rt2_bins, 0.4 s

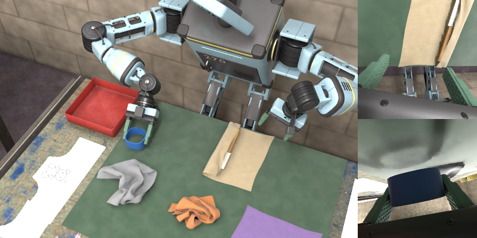R 585 -162 898, 83 12 -54, -13 99 1, 73. L 418 294 998, -1 -34 -94, 0 -94 34, 90. Base. Camera 1398 460 2158, -58 -31 -75, -44 90 -3

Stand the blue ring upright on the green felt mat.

0 122 123 159 125 164 101 96 128 128 128 128 128 128 47 128 128 128
